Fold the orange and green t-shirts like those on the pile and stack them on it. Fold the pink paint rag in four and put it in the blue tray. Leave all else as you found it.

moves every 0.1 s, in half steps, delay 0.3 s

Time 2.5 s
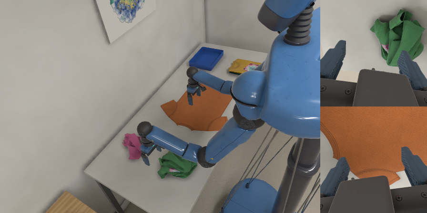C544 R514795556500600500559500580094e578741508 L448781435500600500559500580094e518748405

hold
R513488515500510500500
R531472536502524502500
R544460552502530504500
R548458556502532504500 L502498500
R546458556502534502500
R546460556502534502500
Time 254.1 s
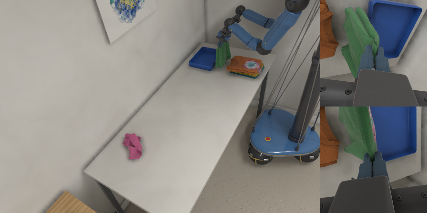C544 R596772711456590499421462549006e691740674 L577772680475592530421463549008e638738598

R542504475 L542504475
R544504473502500502500 L544504473502500502500
R546504471504500502500 L546502471
R546502471504500502500 L546502471502498502500
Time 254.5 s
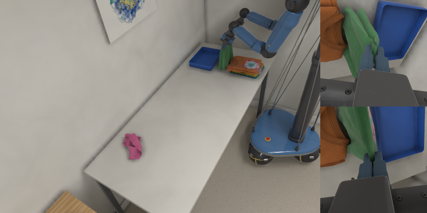C544 R604775706455589500422461549006e700743669 L585775675474591531422461549008e644741591

R546500471502500502500 L546502471504498504500
R546504471502500504500 L546504469504500504500
R546508471502500504500 L546508471
R546512471504498504500 L546512471502500504500
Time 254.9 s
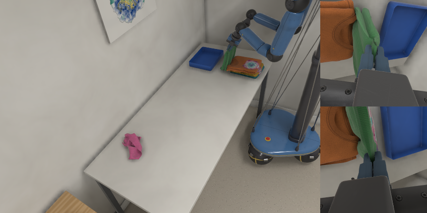C544 R614776700454589502423459548006e712745663 L595776669472590532422459548008e651744582

R544514473504498504500 L544514473504500504500
R544514473502500504500 L544514473504500504500
R544516473502500504500 L542516473504498504500
R542522475504500504500 L540520475
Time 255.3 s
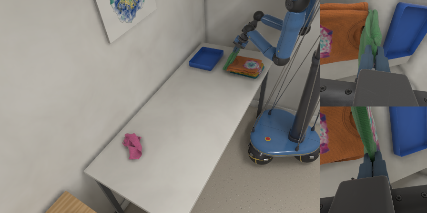C544 R625778693451587503424455547006e725744656 L606778663469589534424455548008e658745571

R538528477 L538526477502500502500
R534528479502500502500 L536530479502500502500
R534530480502500502500 L534530479502500502500
R534530480502500502500 L534530480502500502500
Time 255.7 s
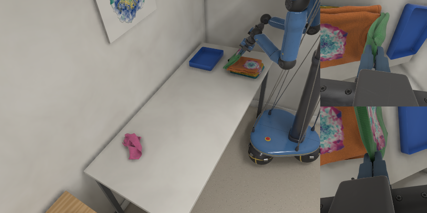C544 R634782688448585505425452546006e738741651 L615782657467587536425452546008e661744561

R531530482502500504500 L531530482502500502500
R527532484 L527532484502500502500
R525534486 L523534484502500502500
R523534488502500500500 L521534486
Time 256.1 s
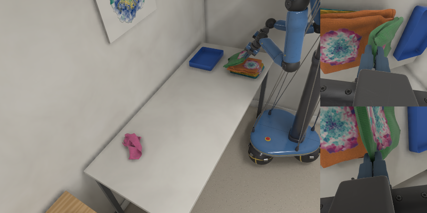C544 R641789683447584506426450546006e747738647 L622789653465586537426450546008e662743553

R521534488 L521532488
R521532488502498502500 L521532488
R519530489 L519532487502498502500
R517528491 L517528491
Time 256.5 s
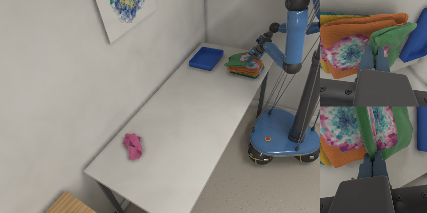C544 R647796680446584507427449546006e752735646 L628797649464585538427449545008e661742548

R515526493500500500500 L515526493500500500500
R513526493 L513526493
R513524493 L511524493
R508514497 L506514496
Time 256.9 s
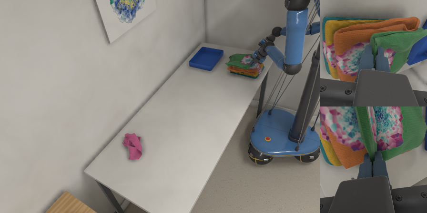C544 R651803678445583507427448545006e755734645 L632803647463585538427448545008e660742546

R502504498
hold
hold
hold
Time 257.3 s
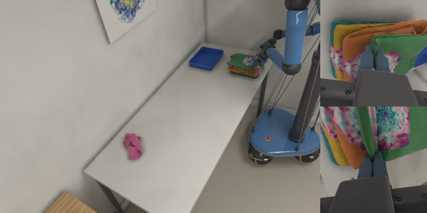C544 R653807677445583507427448545006e756734646 L633807646463585538427448545008e660742546

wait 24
R506504498500500498500 L506504496500500498500
R510510497498500496500 L510510495498500498500
R512512497 L512512495498500496500
R512512497498500498500 L512512497498500496500
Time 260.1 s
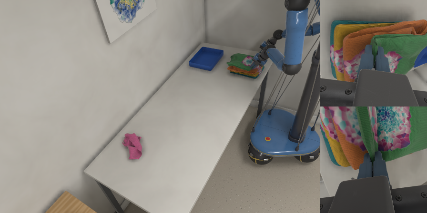C544 R653808676446584507427449545006e756734646 L634808646464585538427449545008e659741545

R508508497498500498500
hold
hold
R500498502500500500522 L500500500500500500521
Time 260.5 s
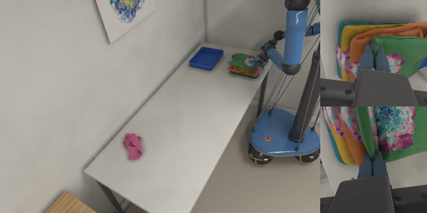C544 R655810676447585505426451546006e756733645 L636810645466587537426451546008e659742546

hold
hold
hold
hold
R500500500
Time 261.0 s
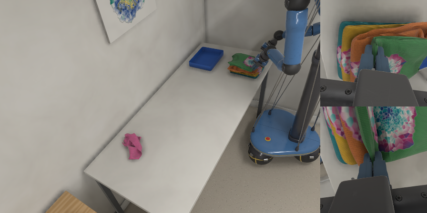C544 R655810676447585505426451546009e756733645 L636810645466587537426451547008e659742546

hold
hold
L502500498
R511500493496500494500 L511500493496500494500
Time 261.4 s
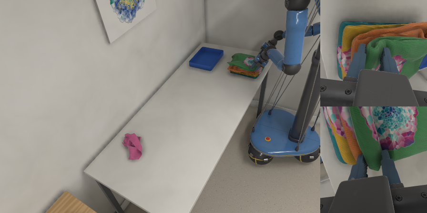C544 R656810676448585505426451546028e756733645 L636810645466587537426451546029e659742546

R523502484493500489500 L523502486493500489500
R532502480491500487500 L530502480491500487500
R534502479491500487500 L534502479491500487500
R534500479493500487500 L534500479493500487500
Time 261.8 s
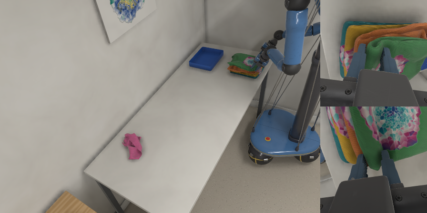C544 R658810674451587503424456547028e757733645 L639810644469589534424455547029e659741545

R534496479493500487500 L534494479493500487500
R523474484493500489500 L525474484493500489500
R511448491493500489500 L513448493493500489500
R496434504495500492500 L492434501495500492500
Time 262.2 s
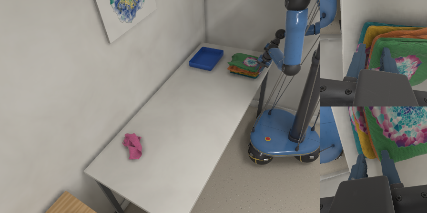C544 R665810669460591498420466550028e760731644 L646810639478593529420466550029e658741543

R477428514496500496500 L473428508496500494500
R464426521498500496500 L461426513
R458424527498500496500 L452424518498500498500
R456424529 L450424518496500498500
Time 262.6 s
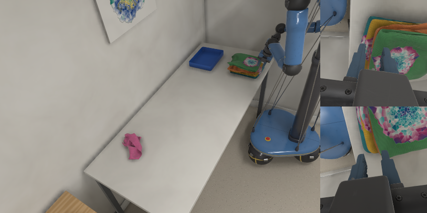C544 R665797670465593494419473551028e759732643 L645797638484595525418473551029e660741544

R458426527498500498500 L451426516
R473450518498500498500 L467450512
L488482505500500500500
R500498498
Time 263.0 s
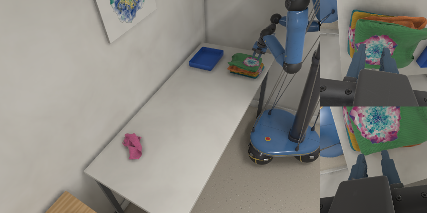C544 R655780676467594493418475552028e746738647 L634780642486596524418475552029e662743553

hold
hold
hold
R498500502
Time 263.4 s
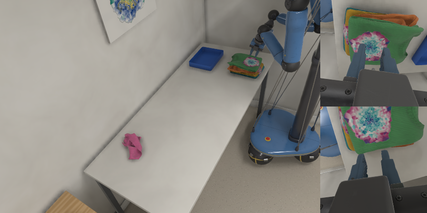C544 R654777676467594493418476552028e744739648 L633777643486596524418475552029e662743555

R498502502
hold
R500500500
hold
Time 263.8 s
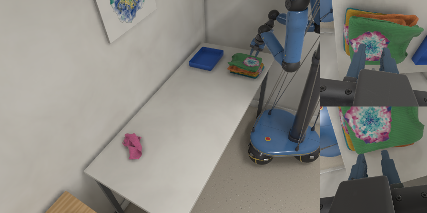C544 R654778677467594492418476552028e744739648 L633778643486596524418475552029e662743555

hold
R472512524492492499500
R444524548484482501500
R433528559480480502500
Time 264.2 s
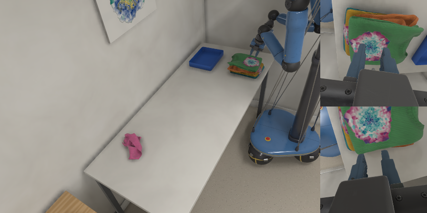C544 R654778677467594493418476552028e744739648 L633778643486596524418475552029e662743555

R433528559480482502500 L498500502
R435528557482482503500
R438526555482480503500
R440526556482480503500
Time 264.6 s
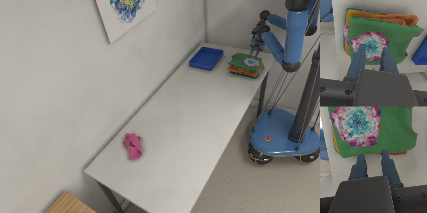C544 R641784688468591475412481543028e722744656 L633778643486596524418475552029e662743555

R440526556482482503500
R438526555482482503500
R438528555482482501500
R446526550484484501500
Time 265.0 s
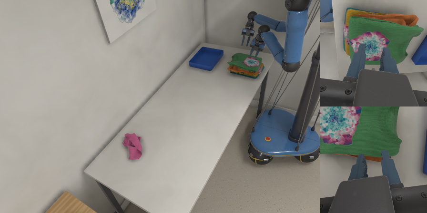C544 R627790701472586457406485531028e703743672 L633777643486596524418475552029e662743555

R455520543486486501500
R463516535490490501500
R481508519496494502500
hold
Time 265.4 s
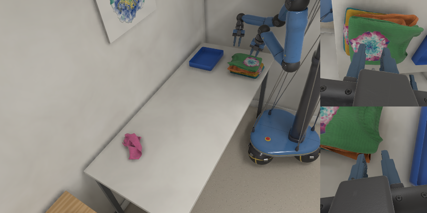C544 R614795712477579442403487521028e684734691 L633778643486596524418475552029e662743555

hold
hold
hold
R512504497494506500500 L478512496509500489500
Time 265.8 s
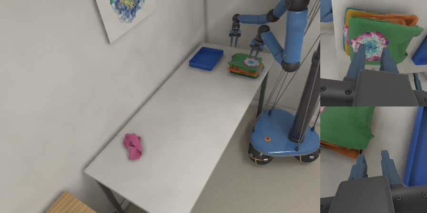C544 R612796715478577440403487518028e680730696 L633777643486596524418475552029e662743555

R524506496488510499500 L456526495520502479500
R528506496488510499500 L450528492524504478500
R528504496490512499500 L453528490526504478500
R529504494488512499500 L453528490524504478500
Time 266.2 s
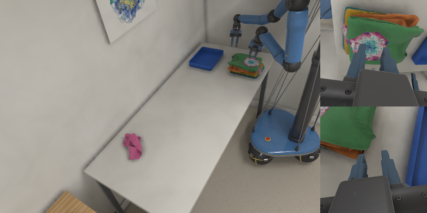C544 R614797714476575438403488523028e682732695 L628780642494595530416478551029e666743554

R526504496488510501500 L451528490524504478500
R526506496488510501500 L448526492524504478500
R526506496488512499500 L450528494524504478500
R527508492488512499500 L454536502524504478500
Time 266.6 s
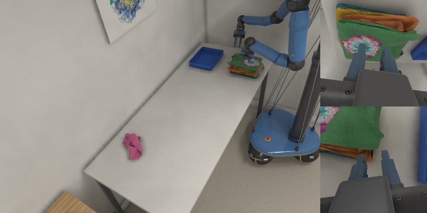C544 R621798713471569434406490532028e687734694 L617787640512587548415484550029e670743559

R525510488490510501500 L459546509522504478500
R525512486490510501500 L463550511522504478500
R525510488488512499500 L463550511524504478500
R525510486488512499500 L461548511524504478500
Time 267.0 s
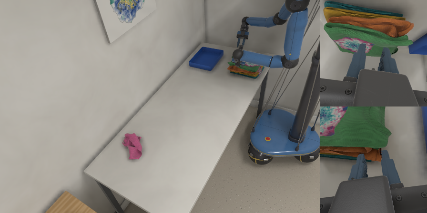C544 R626800711465563431409493541028e693737691 L607795641528573562414490550029e662745568

R523510488490510501500 L463546509522504478500
R521510490490508499500 L469540508517502481500
R517506493492506499500 L475534506513502485500
R515506491494506500500 L480532504511502487500
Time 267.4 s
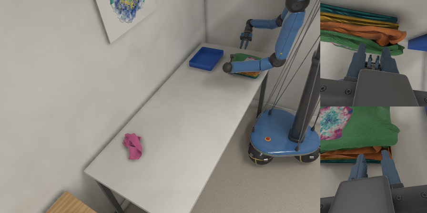C544 R632802708458557429413497549028e697739688 L599806643542555573415496552029e644743575

R513506493494504500500 L484522503509502491500
L494510502
hold
hold
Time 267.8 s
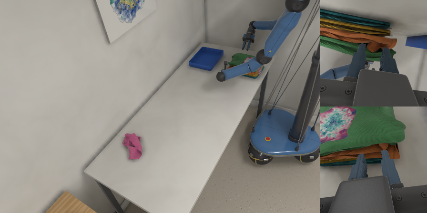C544 R635804707456553428415500553028e699740687 L593812644548543577415499553029e626738580

hold
hold
hold
R500498498
